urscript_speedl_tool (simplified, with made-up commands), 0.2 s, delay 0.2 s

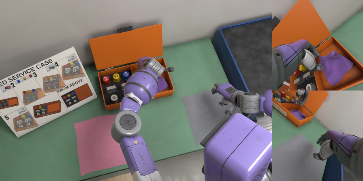R 346 1192 492, -1 100 2, -39 -2 92, 44, tips 15 29 124, 21 88 125, 4 88 125, -10 40 66. L 23 1195 632, -5 99 -9, 25 -7 -97, 36, tips 15 -21 124, 21 -72 125, 4 -72 126, -12 -72 121. Base. Camera 1300, -2 91 41, 100 3 0

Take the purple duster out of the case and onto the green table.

right: speedl(in_tool([0.000, 0.000, 0.000, 0.00, 0.00, 0.00]), a=5)
right: rq_move(138)
right: set_thumb([0.000, 0.000, 0.000])
right: set_index([0.000, 0.000, 0.000])
right: set_middle([0.000, 0.000, 0.000])
right: set_ring([0.000, 0.000, 0.000])
left: speedl(in_tool([0.029, -0.026, 0.046, 0.20, 0.09, 0.00]), a=5)
left: rq_move(160)
left: set_thumb([0.000, 0.000, 0.000])
left: set_index([0.000, 0.000, 0.000])
left: set_middle([0.000, 0.000, 0.000])
left: set_ring([0.000, 0.000, 0.000])
set_base([0.000, 0.000, 0.00])
